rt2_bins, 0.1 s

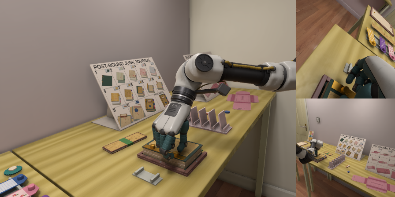R 482 -340 813, 0 -1 -100, 74 68 -1, 13, tips 17 28 106, 17 67 108, 6 44 74, -10 40 66, -22 39 59. Base. Camera 587 124 1092, -9 -96 -25, -99 10 -5

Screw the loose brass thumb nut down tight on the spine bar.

0 128 128 127 129 128 166 222 128 128 128 128 128 128 128 128 128 128 128 128 128 128 128 128 128 128
